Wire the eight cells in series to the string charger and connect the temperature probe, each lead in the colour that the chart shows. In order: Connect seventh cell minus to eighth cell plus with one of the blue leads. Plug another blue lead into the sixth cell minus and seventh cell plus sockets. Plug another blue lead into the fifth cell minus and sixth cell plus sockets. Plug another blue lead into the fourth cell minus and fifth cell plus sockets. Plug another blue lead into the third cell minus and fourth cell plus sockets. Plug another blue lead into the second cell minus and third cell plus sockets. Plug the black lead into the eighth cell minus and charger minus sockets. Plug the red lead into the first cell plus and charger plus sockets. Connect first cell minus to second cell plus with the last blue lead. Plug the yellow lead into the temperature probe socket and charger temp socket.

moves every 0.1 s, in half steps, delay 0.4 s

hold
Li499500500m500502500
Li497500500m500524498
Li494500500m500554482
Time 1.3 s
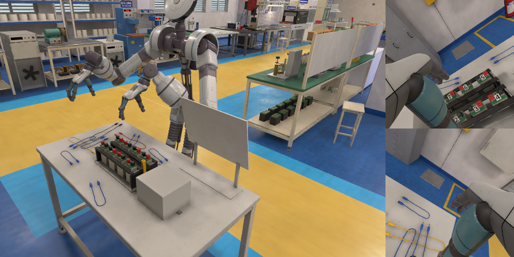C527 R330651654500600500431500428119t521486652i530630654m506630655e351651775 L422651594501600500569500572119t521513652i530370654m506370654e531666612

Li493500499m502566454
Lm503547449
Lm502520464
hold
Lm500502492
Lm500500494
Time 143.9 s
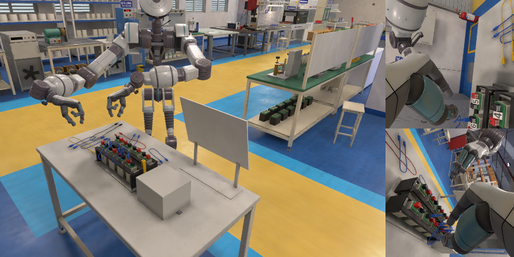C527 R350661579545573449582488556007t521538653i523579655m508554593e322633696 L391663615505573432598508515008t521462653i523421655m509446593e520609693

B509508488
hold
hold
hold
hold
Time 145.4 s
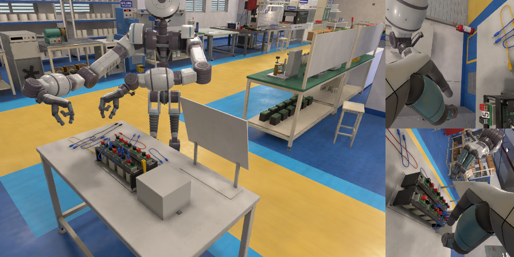C527 R335661578538573444589488544007t521538653i523579655m508554593e323633698 L380663609496573432600508502008t521462653i523421655m509446593e520609668

R506540576520528499500
R507542582522530500500
R509546583523530498500
R509546581523530498500
R509548579523528498500
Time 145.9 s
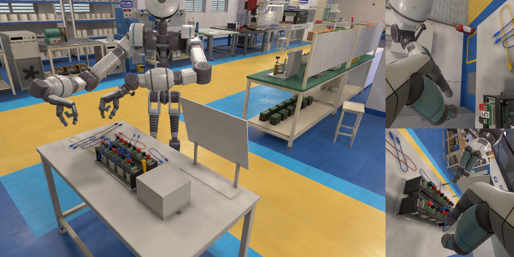C527 R335667588530580447594485530010t521536653i524579655m508554593e319642708 L380664608496573432600508502008t521462653i523421655m509446593e520609668

R507546578524528500500
R507546578524528500500
R507546578522530500500
R507546578523530498500
R507548578525530498500
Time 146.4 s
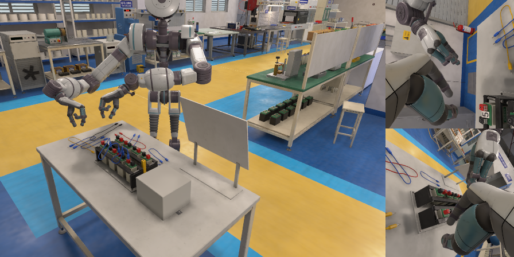C527 R337679610516589458598482500010t521536653i524579655m508554593e311655734 L380663608496573432600508502008t521462653i523421655m509446593e520609668

R505546578524530500500
R507548578524530500500
R507546578522530500500
R506548576522528500500
R505550570520526499500
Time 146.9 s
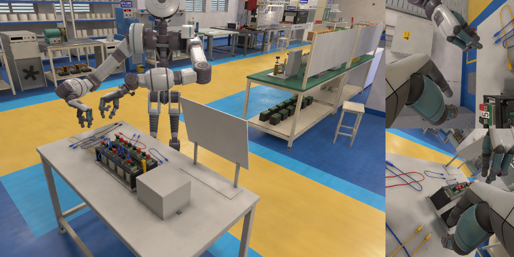C527 R338692632507597476594485469010t521536653i524579655m508554593e307659756 L380663609496573432600508502008t521462653i523421655m509446593e520609668

R505556558518522499500
R504560537512514500500
R501562518506506501500
R501550506502502500500
R500534502
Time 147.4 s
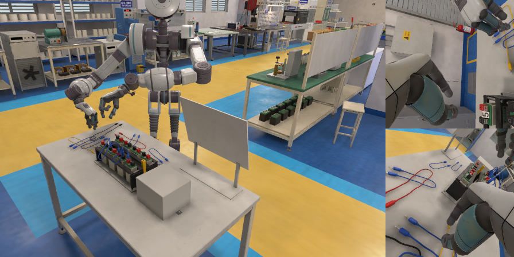C527 R339703650503600492584493446010t521536653i524579655m508554593e305661776 L380663609496573432600508502008t521462653i523421655m509446593e520609668

R500514500
hold
hold
R505504507 L500500500
R514510516
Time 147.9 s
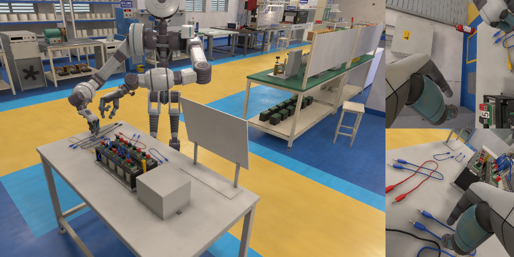C527 R340717656503600498580497440010t521536653i524579655m508554593e308664781 L380663608496573432600508502008t521462653i523421655m509446593e520609668

R524518528500502500500
R530524537
R528528539
R523528532
R513526518
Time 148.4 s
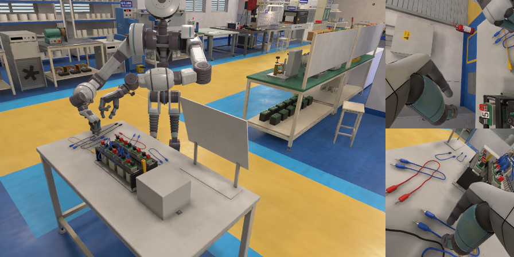C527 R341718658502600498580497440010t521536653i524579655m508554593e309664782 L380663608496573432600508502008t521462653i523421655m509446593e520609668

R506526511
R501524504
R500522502
R500514500
R500508500
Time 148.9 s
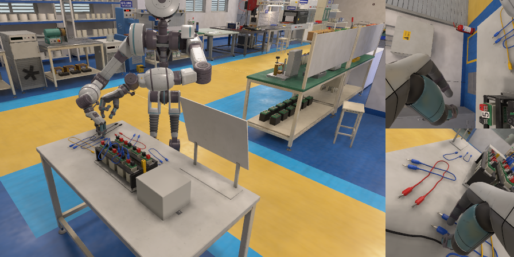C527 R347725666502600498579497439010t521536653i524579655m508554593e311666791 L380663609496573432600508502008t521462653i523421655m509446593e520609668

R500510500t500500501
hold
hold
hold
Rt500501500i500499500
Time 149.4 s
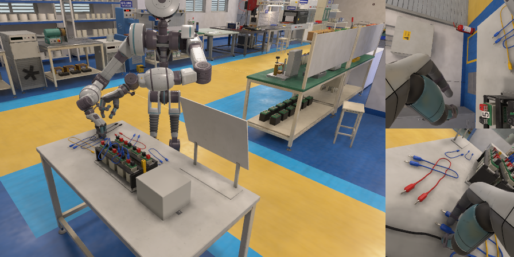C527 R347728666502600498579497439009t521537653i524579655m508554593e312667791 L380663609496573432600508502008t521462653i523421655m509446593e520609668

Rt500504500i500496500
hold
Rt500499500i500495500
Rt500499500i500495500
Ri500495500
Ri501495500
Ri501495500
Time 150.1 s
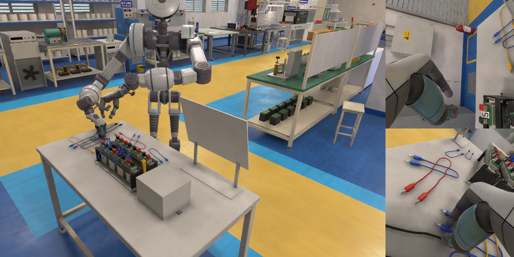C527 R347728666502600498579498439006t521538653i524576655m508554593e312667791 L380663609496573432600508502008t521462653i523421655m509446593e520609668

Ri501495500
Ri500495500
Rt500503500i500497499
Rt501509498i501492497m500500498
Rt501514497i502488495m500499496
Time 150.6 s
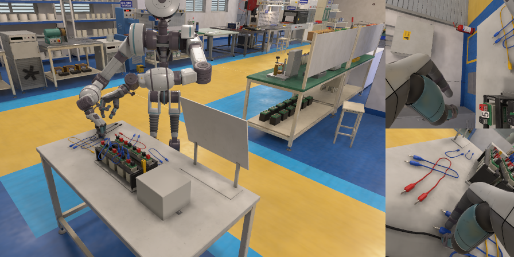C527 R347728666502600498579498439003t521538653i525569655m508554593e312667791 L380663609496573432600508502008t521462653i523421655m509446593e520609668

Rt501515496i502487495
Rm500500496
Rm501500496
Rm501500496
Rm500500496
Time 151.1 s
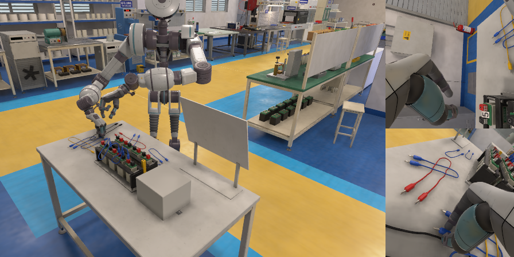C527 R347728666502600498579498439001t521538653i525566655m508554591e312667791 L380663609496573432600508502008t521462653i523421655m509446593e520609668

hold
R502508498m500500496 Lt500502500i500499500
R502504498 L501502504500502500500t500505500i499495500
R502500498 L504500513498504500500t500506500i499494500
R502490500m500501498e504502503 L508498526498508500500
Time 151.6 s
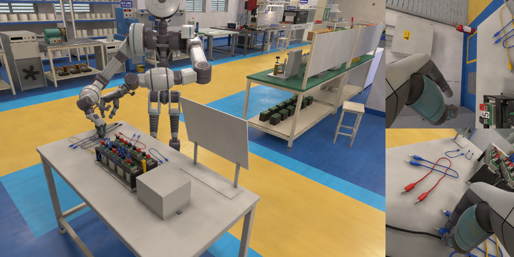C527 R347728666502600498579498439001t521539653i525566655m509554584e312667791 L380663609496573432600508502008t521462653i523421655m509446593e520609668

R504478503e501500506 L510498538498510500500
R510466516 L513496545496512499500
R517462531 L514500551496514499500
R525454545 L514498551496514499500
R528448551 L512498551498514500500
